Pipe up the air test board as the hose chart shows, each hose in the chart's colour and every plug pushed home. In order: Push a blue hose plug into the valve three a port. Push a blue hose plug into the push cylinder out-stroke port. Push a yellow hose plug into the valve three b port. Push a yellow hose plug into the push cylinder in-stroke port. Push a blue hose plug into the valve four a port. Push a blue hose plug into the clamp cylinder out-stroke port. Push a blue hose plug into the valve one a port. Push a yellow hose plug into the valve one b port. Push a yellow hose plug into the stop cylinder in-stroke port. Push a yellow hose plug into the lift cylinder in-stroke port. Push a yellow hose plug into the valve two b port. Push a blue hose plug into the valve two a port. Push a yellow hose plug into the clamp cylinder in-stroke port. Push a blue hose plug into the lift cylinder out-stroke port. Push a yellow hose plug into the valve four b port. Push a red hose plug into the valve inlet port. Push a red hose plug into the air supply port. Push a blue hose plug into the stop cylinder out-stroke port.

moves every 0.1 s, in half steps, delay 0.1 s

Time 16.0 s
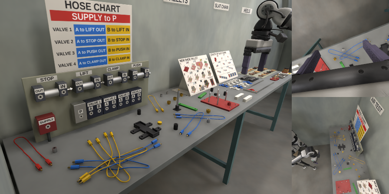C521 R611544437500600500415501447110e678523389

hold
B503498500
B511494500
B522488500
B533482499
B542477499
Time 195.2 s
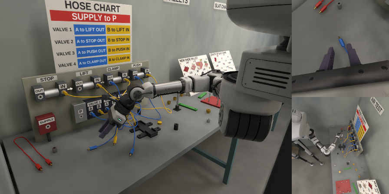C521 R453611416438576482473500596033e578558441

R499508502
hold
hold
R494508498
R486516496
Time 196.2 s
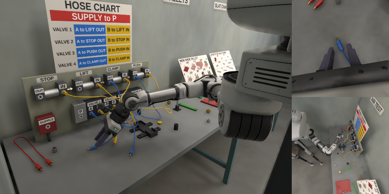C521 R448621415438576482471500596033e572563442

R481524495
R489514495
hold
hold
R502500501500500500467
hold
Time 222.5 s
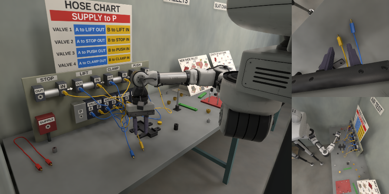C521 R496610418504599483404499471033e583553440

R504532495
R502536492
R502538492
R502536494
R501530496
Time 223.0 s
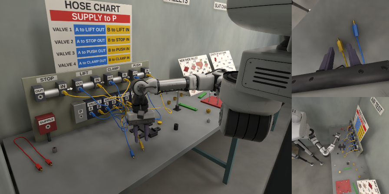C521 R497619416505599484404500471033e582557440

R501518498
hold
hold
R500500500500500500467
hold
hold
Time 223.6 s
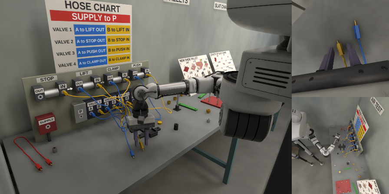C521 R497623416505599484404500471033e582559440

hold
hold
hold
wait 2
R499482502
R498462506498504499500
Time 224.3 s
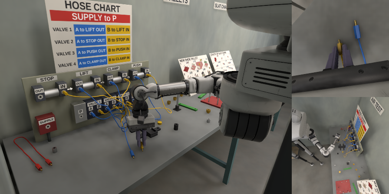C521 R497623416505599484404500471012e582559440

R499440510496516501500
R501426513492532500500
R503422511490548499500
R505428512486560498500
R505434518485564500500
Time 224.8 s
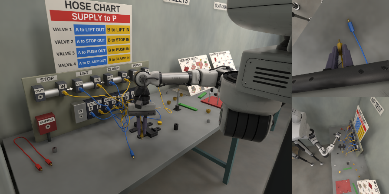C521 R497607418501598478400499493012e586552439

R505438526486566505500
R505442535486564507500
R507446541486564507500
R506450547488564507500
R507452552490564508500
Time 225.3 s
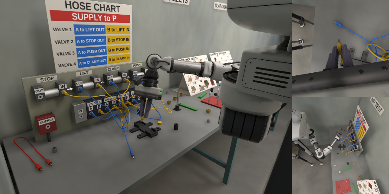C521 R499591426482594471413498550012e598548435

R508458556491564510500
R508462560491564512500
R510470563492564512500
R513476566494566513500
R517482569496566514500
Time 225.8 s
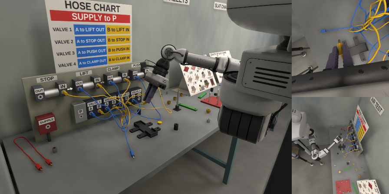C521 R501580441458589481456499590012e611545428

R517488573496564514500
R519494576498564514500
R520500578501564513500
R523504583503564513500
R526510588503566513500
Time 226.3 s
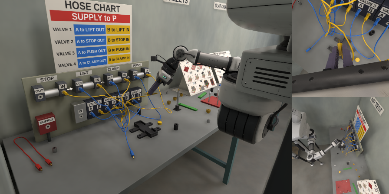C521 R506578460444582509514499599012e621543420

R528522597505566514500e509488488
R526534604507564512500e500498500
R519554607508556510500
R506570601506544508500
R479574579503526503500
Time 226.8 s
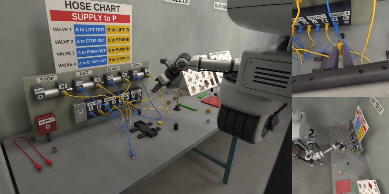C521 R512585485449574543565501576012e622542419

R456570554
R446560539
R445552533
R456540525
R468530518
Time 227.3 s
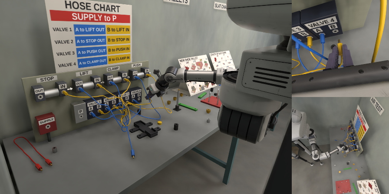C521 R501603501453573549573501568012e607552431

R485514510
R495506503
hold
hold
hold
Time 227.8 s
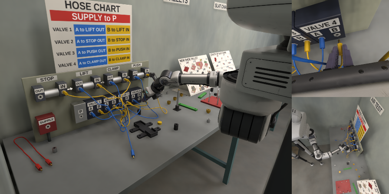C521 R498605503453573550573501568012e605553432

hold
hold
hold
hold
hold
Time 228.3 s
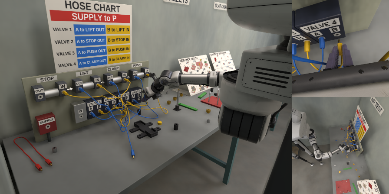C521 R498605503453573550573501568012e605553432

hold
hold
hold
hold
hold
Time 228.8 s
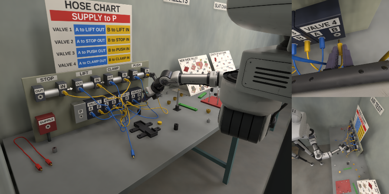C521 R498605503453573550573501568012e605553432

hold
R490498506502500501500
R482496512502502499500
R482498512
R490500508
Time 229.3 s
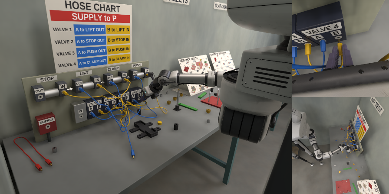C521 R496605504454573551574500568012e603553433

R494500509
R491500510
R486500513501500502500
R486502515505500504500
R483502518
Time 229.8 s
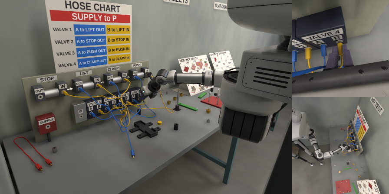C521 R494605507454573551574500567012e600554434

R480504519505498505500
R482504520
R486502515503500503500
R494500507502500501500
R501496498499500498500
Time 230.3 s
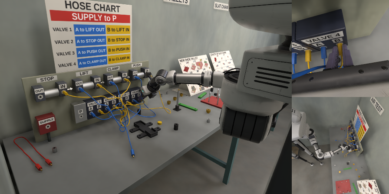C521 R493605508454573551574499568012e599554435

R501496496
hold
hold
hold
R501496498500500500515
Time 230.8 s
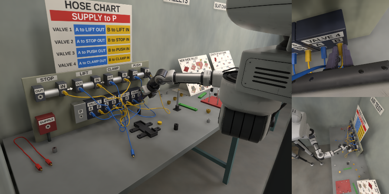C521 R493605508454573550574499568012e599553435

hold
hold
hold
hold
hold
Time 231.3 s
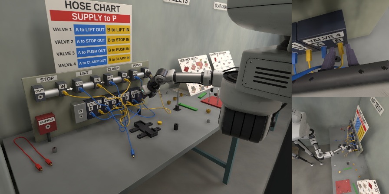C521 R493605507454573551574499568027e599553435

R501500498
R506488491
R515474481
R528452464
R537436448500498500500
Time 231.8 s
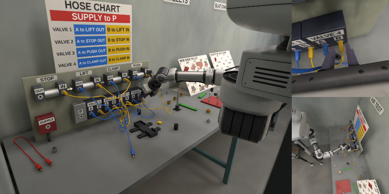C521 R496601504454573551574499568027e601552434

R538428436498494499500e553448465
R534430426498488499506
R532438411497472495500
R528448396494454490500
R518460389493442488500
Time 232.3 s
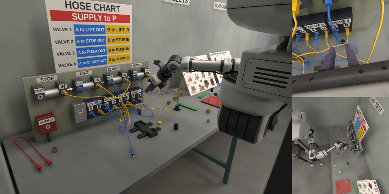C521 R505584485449575543563498577033e615541424

R506472388493436488500
R489482389495434486500
R475488392498434485500
R465492391500434485500
R458494393502434486500
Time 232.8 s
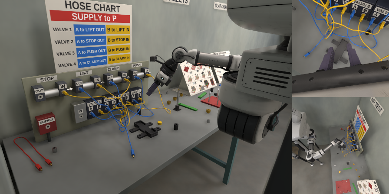C521 R503578456445583510512496599033e620540420

R452498394502434486500
R449500397502434484500
R446502402504434486500
R443502406506434487500
R440506409508436488500
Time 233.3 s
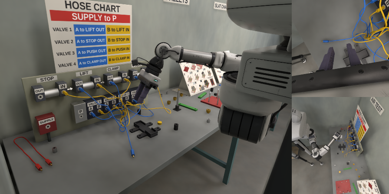C521 R490577430459590483453495588033e605539430

R436510414509436490500
R435514420509436490500
R431516425511436491500
R426518430512436493500
R422520435514436495500
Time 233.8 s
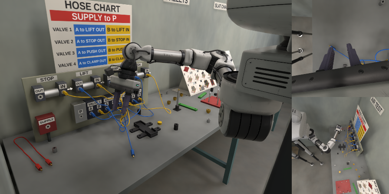C521 R472581408482595474412496547033e574537440

R419524441513436497500
R414528443515436498500
R408532448515436500500
R403536453515438500500
R395544459515440500500
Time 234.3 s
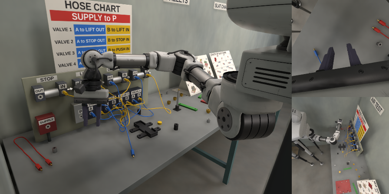C521 R449588394499598480401497489033e537537438

R387550467514444502500
R384560483512456503500
R388568499508468502500
R395570511505476504500
R404566517505484504500
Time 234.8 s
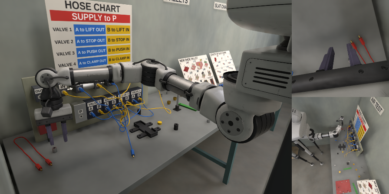C521 R420603388506599490414501449033e505544422

R427550517503492505500
R453532512503496505500
R479516509501498502500
hold
hold
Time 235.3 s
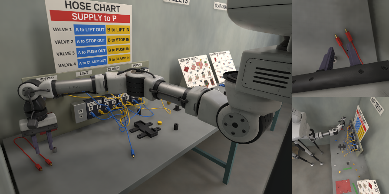C521 R407613391506600493418500443033e493551410

hold
hold
R500510500
R502520499
R503530497498500499500
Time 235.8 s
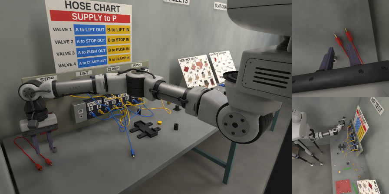C521 R407614391505600493418500443033e493551411

R503534497
R505538497498498499500
R505538497
R502536499
R501532498
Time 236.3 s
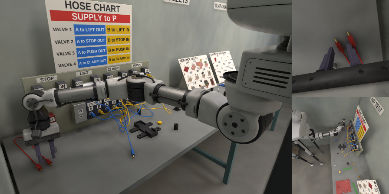C521 R408623390506599492418500442033e493556411

R501518498
hold
hold
R500500500500500500467
hold
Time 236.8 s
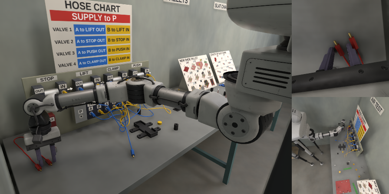C521 R408626390506599492418500442033e493558411

hold
hold
hold
hold
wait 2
R500486500
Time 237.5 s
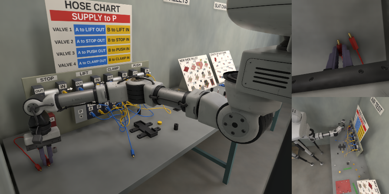C521 R408626390506599492418500442011e493558411

R502468499500498500500
R502442499500496500500
R505424497502494501500
R508416494502494501500
R511414491500494500500
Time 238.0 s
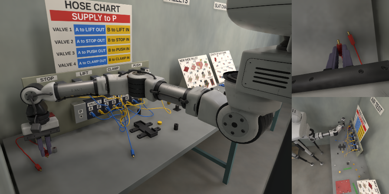C521 R409613389505600493420500440011e494552412

R512408487500492500500
R515400483500492500500
R520392479500490500500
R523384477500490500500
R524382473501490498500
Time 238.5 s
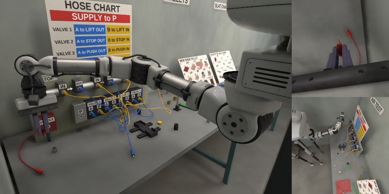C521 R413587385505600493425499434011e496539413

R526384472501492498500
R530386467501494498500
R535388462500496500500
R539394455
R545400448
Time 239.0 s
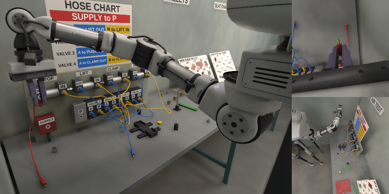C521 R421557376505600494429500430011e499524410

R551406441499504498500
R557412437499508498500e519446482
R557422437501510498500
R551432441500510500500
R537450456
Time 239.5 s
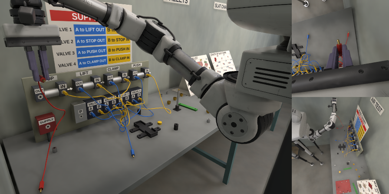C521 R434533361505600494425500434011e504510405

R522468473498504499500
R509486488
R503496497
hold
hold
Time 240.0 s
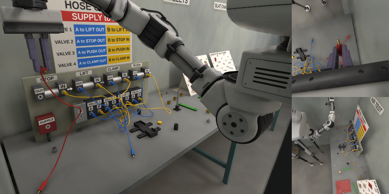C521 R439528356505600493423500436011e505506403

hold
hold
hold
hold
hold
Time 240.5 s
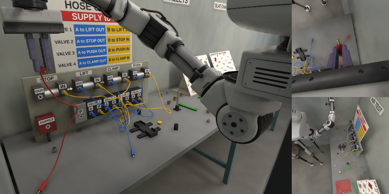C521 R439528356505600493423500436011e505506403

hold
hold
hold
hold
hold
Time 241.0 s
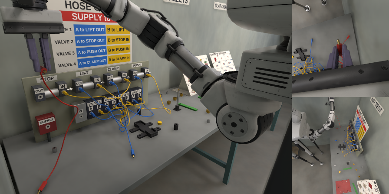C521 R439528356505600493423500436011e505506404

R501506502500508500500
R505512505500518500500
R510524509500536500500
R513534512500550500500e516518533
R515540514500560500500e519522538
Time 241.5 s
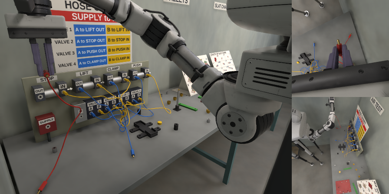C521 R440531357504600492413500451011e507506406

R514544516499562498500e525516536
R514546516499564498500e521524537
R514546516500566500500e524524535
R513548520500566500500e528516533
R515550523501566498500e524526533
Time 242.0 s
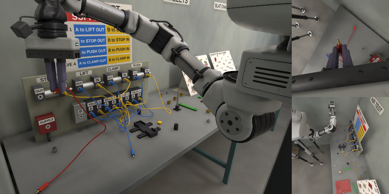C521 R444544362499600491401500513011e515512417

R513552522501566498500e522528533
R510556523500564500500e525522530
R509558527500564500500e521532530
R506560531500566500500e519534528
R499564533500566500500
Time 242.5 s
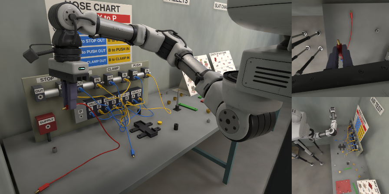C521 R447558367494600493421500562011e520518424

R497566534501566498500
R496568538501564498500
R491570541500564500500
R488572544500566500500
R486574544500566500500
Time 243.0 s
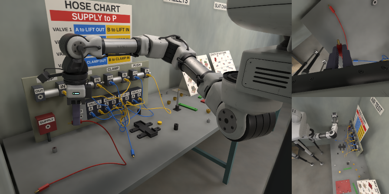C521 R445576377492600497470500595011e525522428

R485576546500566500500
R485578548500564500500
R483580549500564500500
R482580551502564501500
R480580551502560501500
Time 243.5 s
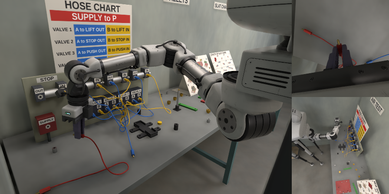C521 R441597390492600502529501596011e525527430

R479578548500552500500
R477576548500540500500
R477574546502530501500
R479566540502520501500
R481556532499512502500
